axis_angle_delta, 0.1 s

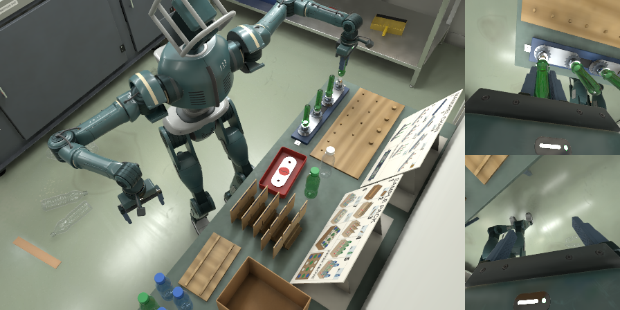R 356 -419 199, 0 0 -100, 0 -100 0, 110. L 204 608 170, -1 0 -100, 34 -94 0, 24. Base. Camera 1089 -482 1350, -52 29 -80, 56 83 -6

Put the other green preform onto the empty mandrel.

left position: 0.0 0.0 -1.2; rotation: -0.96 -0.21 0.20 0.1; gripper: 1.9
